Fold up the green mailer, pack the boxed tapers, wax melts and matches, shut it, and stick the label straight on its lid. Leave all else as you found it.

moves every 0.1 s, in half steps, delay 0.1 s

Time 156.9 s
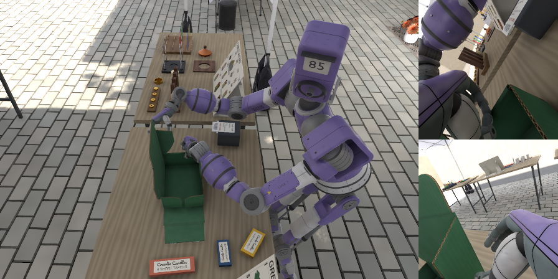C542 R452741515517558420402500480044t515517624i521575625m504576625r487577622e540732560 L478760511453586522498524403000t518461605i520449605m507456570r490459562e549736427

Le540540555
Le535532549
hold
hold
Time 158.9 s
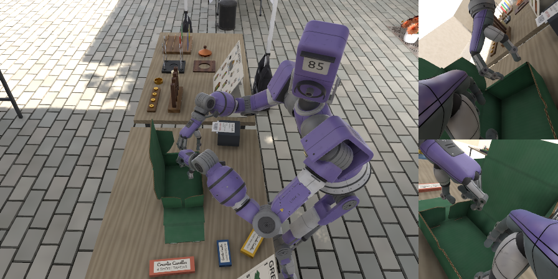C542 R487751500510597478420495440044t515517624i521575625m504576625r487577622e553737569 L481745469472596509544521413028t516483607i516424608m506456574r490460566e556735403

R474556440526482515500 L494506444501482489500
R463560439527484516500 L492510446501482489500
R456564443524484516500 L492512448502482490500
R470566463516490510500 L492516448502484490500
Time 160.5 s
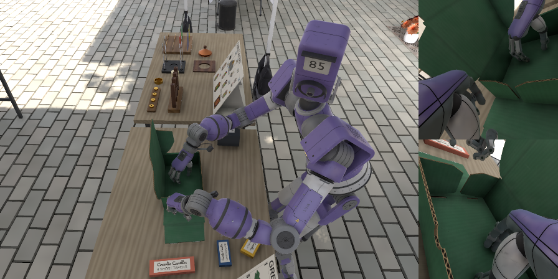C542 R477775486499600500430500429044t515517624i521574625m504576625r487577622e546741554 L477763428493600506576509436028t516483607i516424608m506456574r490460566e567734389

Ri500505501 L502530451
L505530451
Ri500506501 L509530450
L511526448
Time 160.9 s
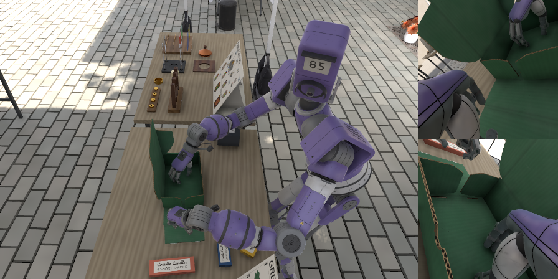C542 R477775486499600500430500429043t515517625i521574625m504576625r487577622e546741554 L479769417493600506577509436028t516483607i516424608m506456574r490460566e571734386

L513528448
Rt500503501i500507501 L508534467
L499534490
Rt500503500 L496524501
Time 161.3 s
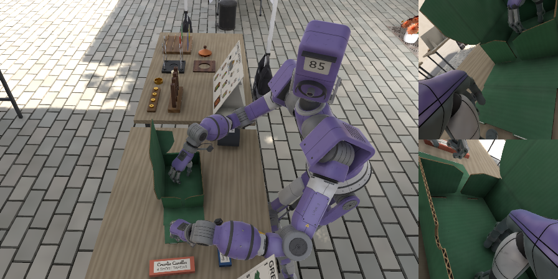C542 R477775486500600501430500429043t515518625i521575626m504576625r487577622e546741554 L481776410493600506577509436028t516483607i516424608m506456574r490460566e574735384

Ri501507501
hold
hold
Ri501508500
hold
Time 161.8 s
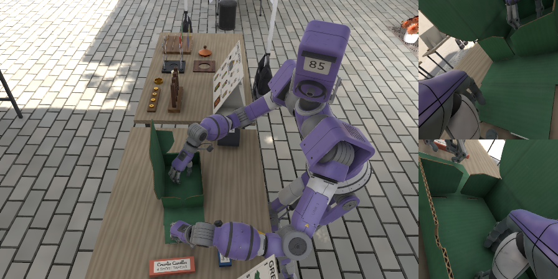C542 R477775486499600500430500429044t515517625i521575626m504576625r487577622e546741554 L481777410493600506577509436028t516483607i516424608m506456574r490460566e574735385

L493502498
hold
Rt500503500i500505501
hold
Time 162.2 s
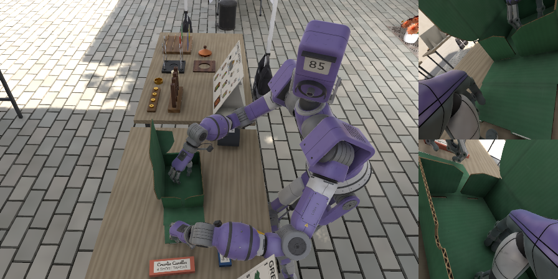C542 R477775486499600500430500429045t515517624i521578626m504576625r487577622e546741554 L481776410493600506577509436028t516483607i516424608m506456574r490460566e573735385

Ri499504501
hold
L497512503
Ri500504500 L495522504
L495522507
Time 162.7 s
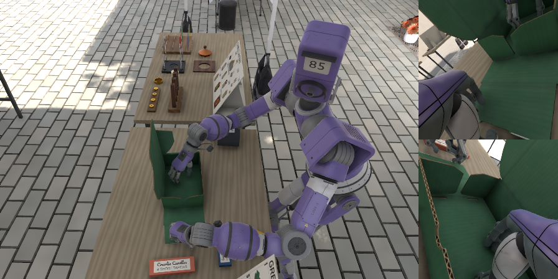C542 R477775486499600500430500429045t515517624i521578625m504577625r487577622e546741554 L481779410493600506577509436028t516483607i516424608m506456574r490460566e574736386

Ri500503500 L497516508
L496510514
Rt501504500 L496506517
Ri500502501 L495506518
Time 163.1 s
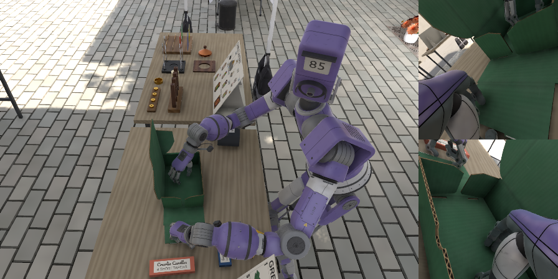C542 R477775486499600500430500429045t515517624i521578625m504577625r487577622e546741554 L481780412493600506577509436028t515484607i516424608m506456574r490460566e573736387

L495506518
L496506517t502498499
Rt501505500i500502500 L496508514t504497499
hold
